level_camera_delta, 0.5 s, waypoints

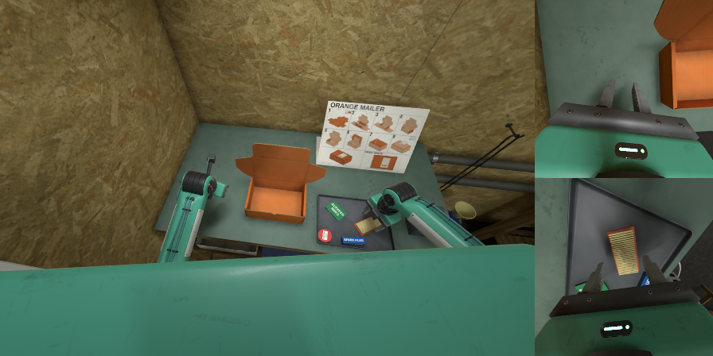R 414 794 303, 0 100 -1, 39 -1 -92, 69. L -193 717 413, 7 88 47, 93 12 -35, 31. Base. Head -3 58. Camera 852, 0 85 53, 100 0 0

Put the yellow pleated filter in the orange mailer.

R501534499500499500500 L500500500 B500500500 E500500
